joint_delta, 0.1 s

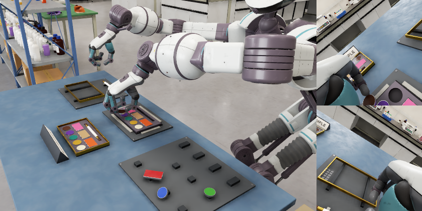R joints 117 49 -66 94 70 -73 24, 871 -234 102, 1 1 -100, 95 32 1, 4, tips 24 41 133, 27 75 135, 8 54 93. L joints -34 138 68 110 63 -69 84, 804 131 32, 1 1 -100, -99 -15 -1, 11, tips 24 -35 133, 26 -78 136, 8 -55 79. Torso joints 276. Camera 834 1115 554, -15 -88 -45, -98 17 0

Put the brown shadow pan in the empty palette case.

R500500500501500500501501t500500500i500500500m500501500 L491544499487494496534489t501486494i503513493m500500500
